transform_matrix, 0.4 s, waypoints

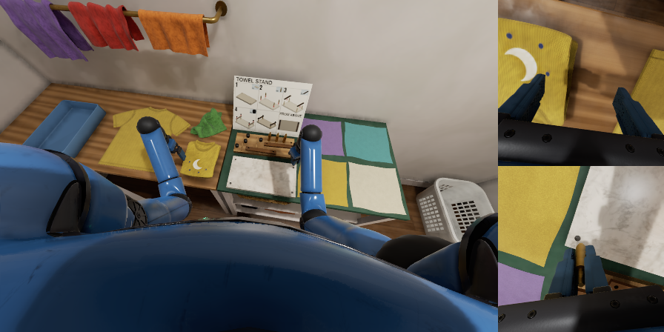R 502 -167 90, 1 1 -100, -49 87 0, 15. L 440 435 106, 0 0 -100, 0 100 0, 94. Base. Head 8 64. Camera 92 9 824, 43 6 -90, 14 -99 0
right matrix: -0.870 -0.493 0.010 0.502 -0.493 0.870 0.005 -0.167 -0.011 0.000 -1.000 0.090; gripper: 0.015
left matrix: -1.000 0.000 -0.001 0.440 0.000 1.000 -0.001 0.435 0.001 -0.001 -1.000 0.106; gripper: 0.094
base: 0.000 0.000 0.000
head: 0.139 1.118

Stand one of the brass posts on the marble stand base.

right matrix: -0.870 -0.493 0.005 0.404 -0.493 0.870 0.005 -0.171 -0.007 0.002 -1.000 0.081; gripper: 0.000
left matrix: -1.000 0.000 0.000 0.439 0.000 1.000 0.000 0.435 0.000 0.000 -1.000 0.106
